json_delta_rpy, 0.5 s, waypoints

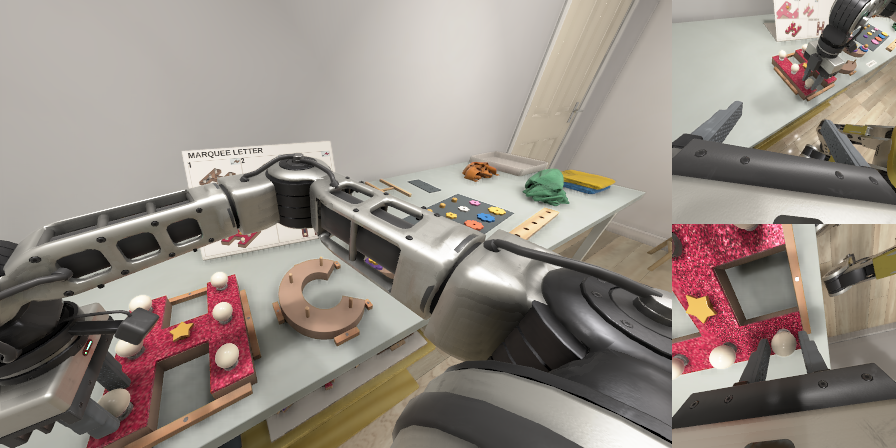R 391 56 62, 0 0 -100, -95 31 0, 40. L 348 326 221, 41 -72 -56, -87 -50 0, 110. Base. Head -44 32. Camera 104 -63 404, 61 -59 -52, -70 -72 0

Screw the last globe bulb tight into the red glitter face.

{"right": {"position": {"x": 0.0, "y": 0.2, "z": 0.0}, "rotation": {"roll": 0.0, "pitch": 0.0, "yaw": 0.8}, "grip": 0.26}, "left": {"position": {"x": 0.0, "y": 0.1, "z": 0.0}}, "head": {"pan": -0.1, "tilt": 0.0}}
